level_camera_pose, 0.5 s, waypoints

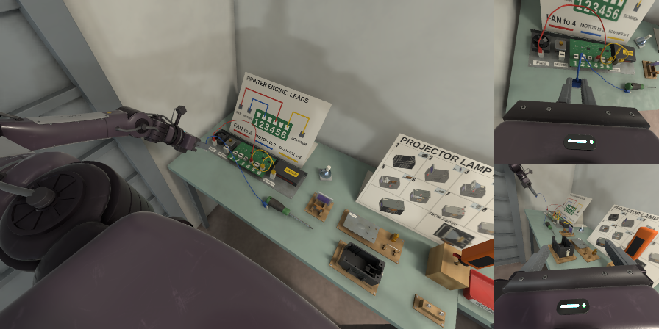R 483 582 -31, -35 7 93, 88 -31 36, 110. L -166 581 544, 53 75 39, 75 -20 -64, 17. Base. Head 40 52. Camera 759, 0 79 61, 100 0 0
R621646242465507593588469536110 L458645386553575539575480436017 B500500500 E500500

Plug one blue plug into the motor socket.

L468660406554552566579495439000
